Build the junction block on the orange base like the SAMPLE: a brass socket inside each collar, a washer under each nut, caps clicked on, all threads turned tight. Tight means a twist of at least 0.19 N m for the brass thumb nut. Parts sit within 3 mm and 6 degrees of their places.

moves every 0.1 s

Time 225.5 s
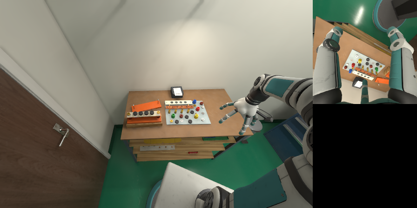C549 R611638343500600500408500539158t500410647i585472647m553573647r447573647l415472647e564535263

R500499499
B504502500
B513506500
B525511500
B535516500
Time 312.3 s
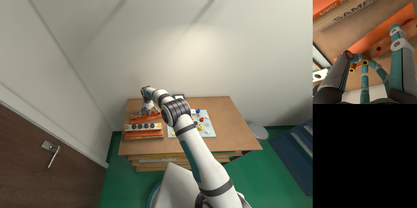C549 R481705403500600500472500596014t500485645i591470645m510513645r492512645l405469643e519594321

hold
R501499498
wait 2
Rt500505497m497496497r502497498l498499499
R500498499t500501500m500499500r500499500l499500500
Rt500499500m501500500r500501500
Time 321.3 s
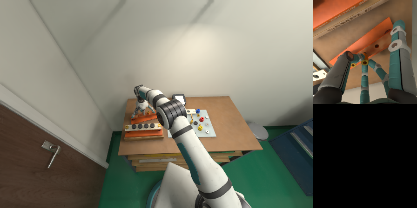C549 R470700400500600500472500596014t500486646i598468641m509512646r491512646l411471645e514594318

R501505499
R501506498
R501506498
R500505499
R500505499
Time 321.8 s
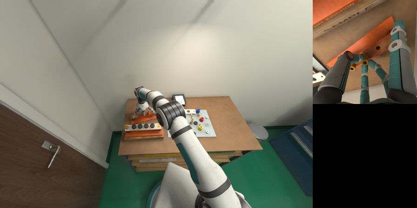C549 R470704400500600500472500596014t500486646i598468641m509512646r491512646l411471645e514596319

R501503498
R501500498
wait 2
Rt500505497i501500499m496496497r504496497
Rt500500501i501500500m500499500r500499500
R501498499t500499500m500501500r500501500
Rm500501500r500501500
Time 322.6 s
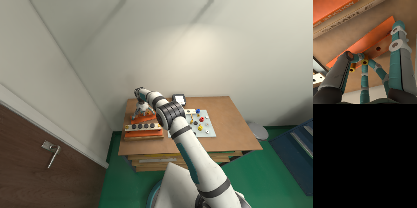C549 R470705400500600500472500596016t500484647i597468642m510513646r490513647l411471645e513597319

Rt500500499m500501500r500501500
R500498498t500499499i499500501m501501499r499501499
R500497498t500495499i500500501m503504499r497504499l498500499
R500494498t500491500i507498495m505507500r495507500l488496493
R501490498t500490501i511497492m506508501r494508501l484495490
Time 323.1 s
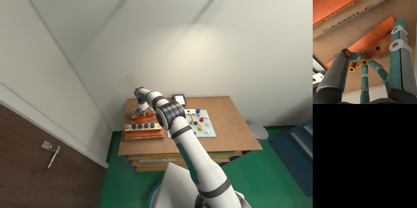C549 R470704400500600500472500596025t500479645i599468640m512517645r488517646l408470644e514596319

R502486499t500493501i508497494l485495490
R506485498m503504501l488496491
R511486497i505498496l491497493
R521491495l494498495
R531496494i504499496
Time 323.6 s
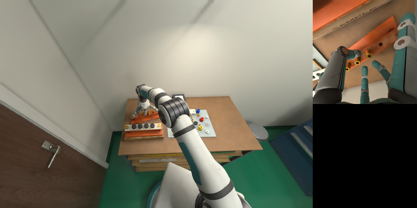C549 R475698399500600500472500596040t500472646i609464633m517523647r484523647l389464631e517589318

R542498493i504499497
R549499492l499500499
R552499491
R553498490
R553498490
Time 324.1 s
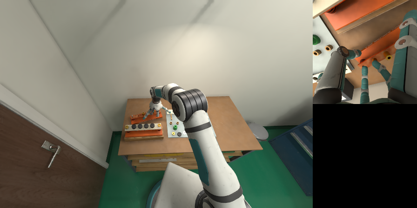C549 R501698395499600500472500596040t500472646i612464630m517523647r483523647l388463629e529576316

R553499491
R553499491
R553499491
R553499491
R553498490
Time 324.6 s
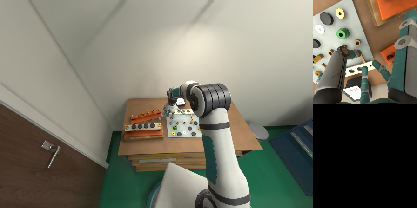C549 R530698391499600500472500596040t500472646i611464631m517523647r483523647l387463629e542568314

R553499490
R552499491
R552499491
R552499491
R550502491
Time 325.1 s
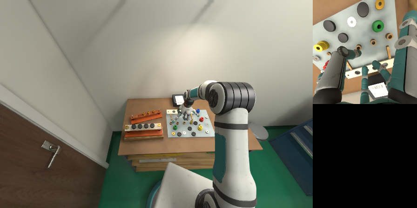C549 R555698387499600500472500596040t500472646i611464631m517523647r483523647l387463629e556565312

R545505492
R535512493
R525517495
R514515497
R506510498
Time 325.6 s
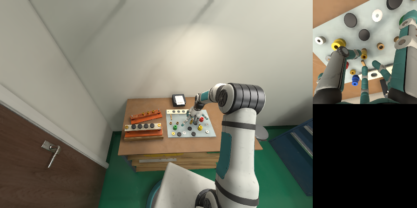C549 R575705384499600500472500596040t500472646i611464631m517523647r483523647l387463629e564568314

R502504499
hold
hold
R500505498t500501500m499498500r501498500
R501511498t500505500m497496500r503496500
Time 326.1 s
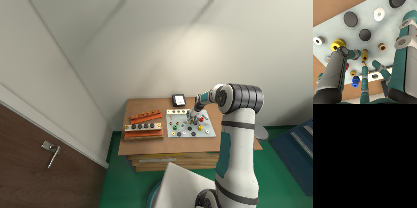C549 R575707384500600500472500596040t500472646i611464631m517523647r484522647l387463629e565570315

R501511499t500508500m495493500r505493500
R501508499501500500500t500510500m493491500r507491500
R500504498m496495500r504495500
R500501498t500504498i501500499m497496498r503496498l501500501
Rt500501500m499498499r501498499l499500500
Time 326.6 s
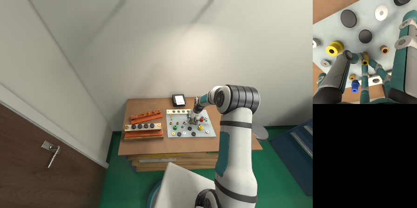C549 R575711384500600500472500596019t500483646i611464631m511514647r490514647l388463629e565572317

Rt500503501m497496500r502497500
Rt500503499m498497499r502497499l501500501
Rt500508496i499500501m495494496r505494496l504501503
Rt500511492i496501504m493491493r507491493l506502505
R501498499i493502505l506502505
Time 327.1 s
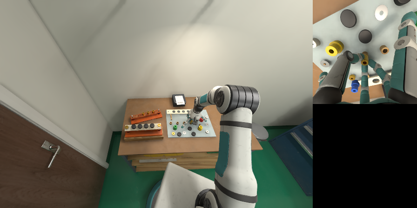C549 R575711384500600500472500596014t500485646i609465633m509512646r491512646l391465633e565572317

R501492499t500511493i493502506m493491494r507491494l506502505
R500484499t500509496i494502505m494493496r506493496l506502505
R498474498t500507497i494502504m496494497r505495497l506502504
R494464499t500508496i496501503m495494496r506494496l506502504
R484460501t500510495i499500501m494493495r507493495l506502504
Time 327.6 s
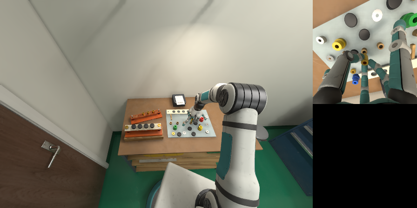C549 R574701384500600501472499596014t500485646i598468641m509512646r491512646l400468640e563566312

R474461502t500511494m493492494r507492494l507502504
R463468503m493491494
R454477504t500511494
R449488504i501500499l503501502
R448495505
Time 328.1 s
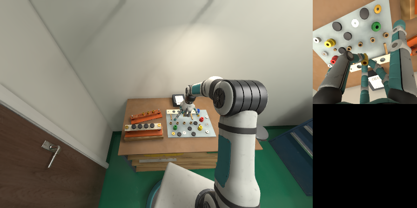C549 R553686386500600501472500596013t500485646i598468641m509512646r491511646l407470644e553559307

R448499505
R447499505
R447499504l500500499
R447499504
R448498504
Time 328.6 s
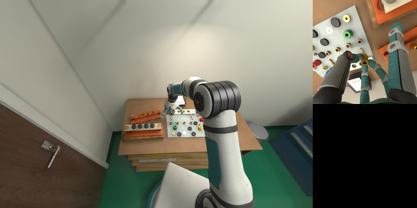C549 R523687390500600500472500596013t500485646i595469643m509512646r491511646l409470644e540562309

R448498505r508492494l502501501
R447499505
R447499504
R447499504
R447499505
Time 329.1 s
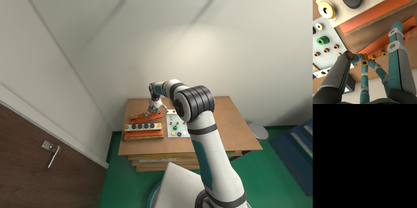C549 R497686392500600500472500596013t500485646i595469643m509512646r491512646l411471645e526570311

R448499505
R448500504
R451506504
R455513504
R465520503
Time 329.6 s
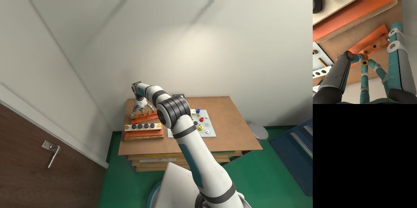C549 R466690396500600500472500596013t500485646i595469643m509512646r491512646l411471645e513586315

R475523501
R487518500
R495510499
R500504499
hold
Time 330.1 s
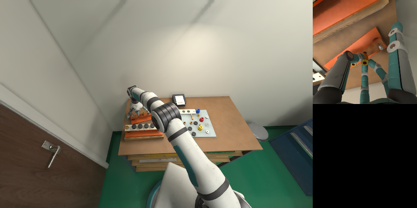C549 R459699397500600500472500596013t500485646i595469643m509512646r491512646l411471645e509596316

hold
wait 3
R501499498
hold
R501498498
hold
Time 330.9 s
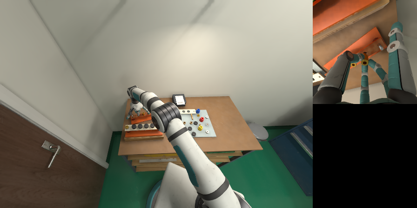C549 R459699397500600500472500596013t500485646i595469643m509512646r491512646l411471645e509596316

hold
R501501499
R500504499
R500506499
R501506498
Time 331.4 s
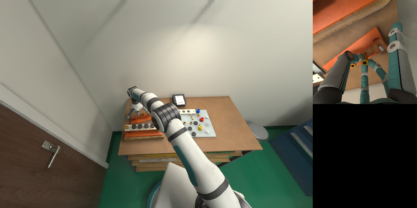C549 R459700397500600500472500596013t500485646i595469643m509512646r491512646l411471645e509597317

R501506498
R501506499
R501506499
R501505498
hold
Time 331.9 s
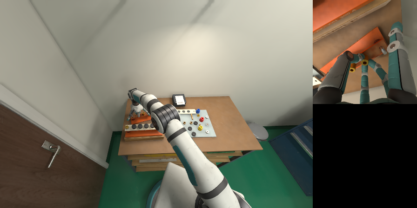C549 R459705397500600500472500596013t500485646i595469643m509512646r491512646l411471645e509600317

hold
hold
Rt500508496i504499498m494494496r506494496
Rt500503499i501500499m498498499r502498499
Rt500499500i499500500m501500500r500501500
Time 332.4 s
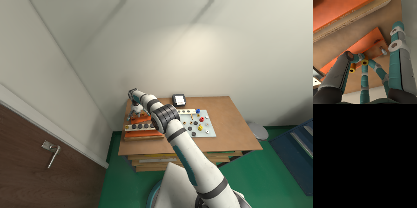C549 R459705397500600500472500596014t500485646i596469642m509512646r491512646l411471645e508600317

R501498499
Rt500499499i500500501m500500499r500500499
Ri501500500m500501499r499501499
R500496498t500497500i504499498m501503500r498503500l496499498
R500494498t500492500i507498495m504507500r496506500l489496494
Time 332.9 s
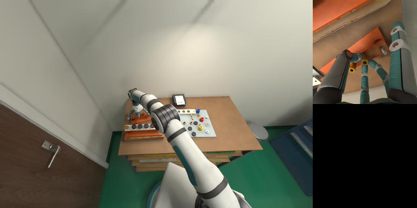C549 R459704397500600500472500596019t500482646i597469642m511514646r490514646l411471645e509599317

R501490498t500490501i508497494m506509501r494508501l487496492
R502485498t500489501i511496491m507510501r493510501l487496492
R505474497t500492500r494508500l488496491
R511464496500499500500t500495500i507498494m503505500r496505500l490497492
R522460492r498503500l493497494
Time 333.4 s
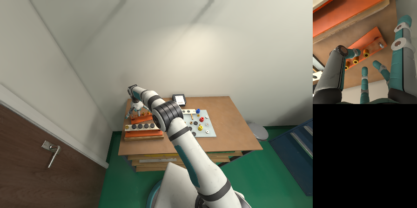C549 R461694396500600501471499596046t500469646i605466636m518525647r482525646l392465633e511590315

R531461488500498500500i504499497
R541468485500498500500l498499498
R548478484499497499500l499500499
R551489483499496499500i504499497
R551496483500496500500i504499497
